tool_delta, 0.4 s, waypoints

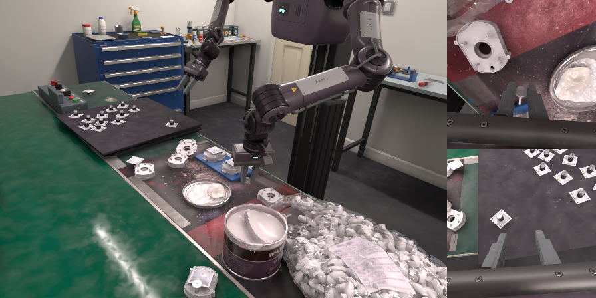R -152 405 1348, -52 74 -42, -63 0 77, 42. L 101 509 820, -4 98 20, -98 0 -19, 18. Base. Camera 557, 2 45 89, 100 -5 0

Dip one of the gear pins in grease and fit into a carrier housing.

R500500500 L499500496500500500494 B500500500
